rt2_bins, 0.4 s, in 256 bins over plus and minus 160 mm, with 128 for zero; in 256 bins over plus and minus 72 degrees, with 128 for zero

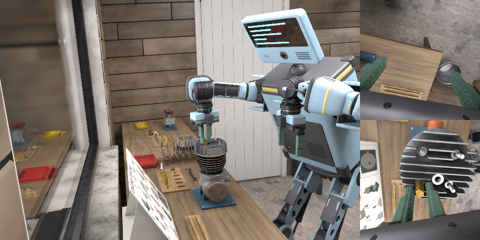R 517 -121 278, -1 0 -100, -100 4 1, 21. L 389 205 302, 0 -1 -100, 34 94 -1, 110. Base. Camera 1253 959 672, -49 -84 -23, -86 51 -6

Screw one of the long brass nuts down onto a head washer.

0 128 128 128 128 127 217 206 128 128 128 128 128 128 0 128 128 128
